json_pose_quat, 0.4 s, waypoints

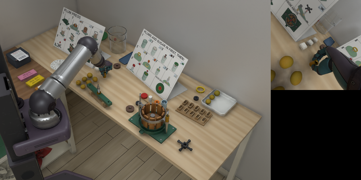R 518 492 34, 0 0 -100, 72 70 0, 13, tips 15 34 124, 24 62 125, 6 62 125, -10 40 63, -21 39 57. Base. Camera 7 -1048 1391, 32 66 -68, 90 -43 1
{"arm": {"position": [0.518, 0.492, 0.034], "rotation": [0.001, 0.389, 0.921, 0.001], "gripper": 0.013, "thumb": [0.015, 0.034, 0.124], "index": [0.024, 0.062, 0.125], "middle": [0.006, 0.062, 0.125], "ring": [-0.010, 0.040, 0.063], "little": [-0.021, 0.039, 0.057]}, "base": [0.000, 0.000, 0.000]}

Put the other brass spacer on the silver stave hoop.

{"arm": {"position": [0.522, 0.463, 0.092], "rotation": [0.001, 0.432, 0.902, 0.000], "gripper": 0.001, "thumb": [0.017, 0.046, 0.121], "index": [0.023, 0.055, 0.123], "middle": [0.006, 0.056, 0.122], "ring": [-0.010, 0.040, 0.059], "little": [-0.020, 0.039, 0.053]}}
